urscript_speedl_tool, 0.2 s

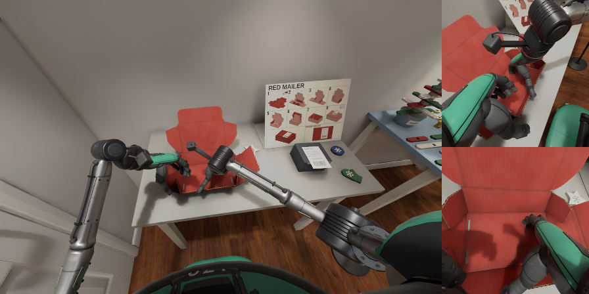R -52 571 328, -38 89 -23, 32 36 88, 96, tips 15 -36 106, 21 130 107, 5 128 110, -13 131 105, -31 125 83. L -135 465 258, 27 91 -30, -53 -12 -84, 68, tips 15 -5 124, 21 -88 125, 4 -88 125, -12 -89 122, -28 -90 109. Base. Head -8 46. Camera 607, 0 75 66, 100 -1 0

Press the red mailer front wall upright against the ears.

speedl(in_tool([0.000, 0.000, 0.000, 0.00, 0.00, 0.00]), a=5) # right
rq_move(0) # right
set_thumb([0.000, 0.000, 0.000]) # right
set_index([0.000, 0.000, 0.000]) # right
set_middle([-0.002, 0.006, -0.003]) # right
set_ring([0.000, 0.000, 0.000]) # right
set_little([0.000, 0.000, 0.000]) # right
speedl(in_tool([0.001, -0.017, 0.020, 0.00, 0.00, 0.00]), a=5) # left
rq_move(74) # left
set_thumb([0.000, 0.000, 0.000]) # left
set_index([0.000, 0.000, 0.000]) # left
set_middle([0.000, 0.000, 0.000]) # left
set_ring([0.000, 0.000, 0.000]) # left
set_little([0.000, 0.000, 0.000]) # left
set_base([0.000, 0.000, 0.00])
set_head([0.00, 0.00])
